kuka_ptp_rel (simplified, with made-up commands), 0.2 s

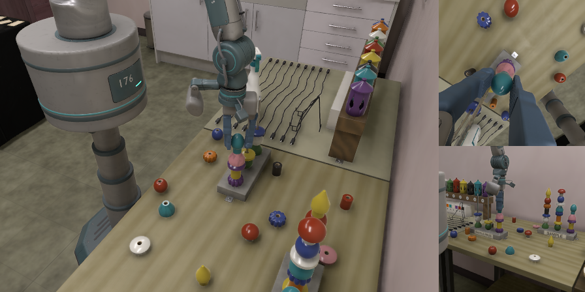R joints 5 53 108 -2 19 -120, 537 -50 181, 0 -1 -100, -90 -44 0, 35. Torso joints 412. Base. Camera 829 -688 731, -36 69 -62, 89 46 0

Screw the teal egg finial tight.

PTP_REL {A1 -0.45, A2 -0.15, A3 0.52, A4 1.25, A5 -0.57, A6 18.55}
GRIP(0.0)
